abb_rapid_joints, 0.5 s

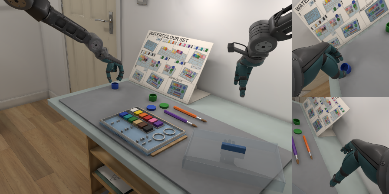R joints 3 84 -66 130 -14 -42 91, 286 -309 179, -1 0 -100, 99 14 -1, 96, tips 15 -12 123, 21 106 124, 4 106 125, -13 107 122. L joints 30 48 -72 78 44 -19 15, 494 271 59, 0 1 -100, -88 48 1, 36, tips 15 -21 124, 24 -73 125, 6 -73 125, -10 -40 66. Torso joints 557. Base. Camera -618 -257 507, 87 28 -41, 32 -95 3
T_ROB_R: MoveAbsJ [3.0,83.9,-65.8,130.2,-13.9,-41.5,90.8], vmax, fine, tool0;
T_ROB_R: g_MoveTo 96.0;
T_ROB_R: Set_thumb [15.0,-12.0,123.1];
T_ROB_R: Set_index [21.1,105.6,124.2];
T_ROB_R: Set_middle [4.0,106.3,125.3];
T_ROB_R: Set_ring [-12.5,106.7,121.6];
T_ROB_L: MoveAbsJ [30.0,48.3,-72.0,78.3,43.9,-19.2,15.3], vmax, fine, tool0;
T_ROB_L: g_MoveTo 36.4;
T_ROB_L: Set_thumb [15.2,-21.3,124.3];
T_ROB_L: Set_index [23.7,-72.8,125.4];
T_ROB_L: Set_middle [6.2,-72.6,125.3];
T_ROB_L: Set_ring [-9.9,-39.9,65.8];
Set_torso [556.9];
Set_base [0.0,0.0,0.0];

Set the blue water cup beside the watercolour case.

T_ROB_L: MoveAbsJ [29.7,45.9,-73.0,74.1,44.4,-16.9,14.0], vmax, fine, tool0;
T_ROB_L: g_MoveTo 42.8;
T_ROB_L: Set_thumb [15.2,-17.3,124.3];
T_ROB_L: Set_index [23.7,-75.8,125.4];
T_ROB_L: Set_middle [6.2,-75.6,125.3];
T_ROB_L: Set_ring [-9.9,-40.0,65.2];
Set_base [0.0,0.1,0.0];
